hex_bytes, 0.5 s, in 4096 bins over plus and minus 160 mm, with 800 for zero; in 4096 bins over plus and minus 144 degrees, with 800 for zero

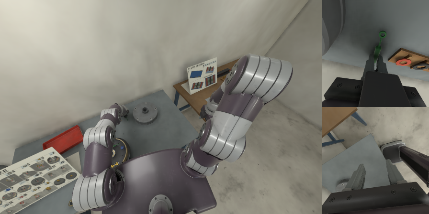R 270 602 325, 0 100 0, 17 0 -99, 54. L -364 887 558, -30 88 37, -77 0 -64, 11. Base. Camera 913, 0 81 59, 100 0 0

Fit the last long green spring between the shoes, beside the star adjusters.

8018057FF8008008006C67127FF637800800800FF5800800800
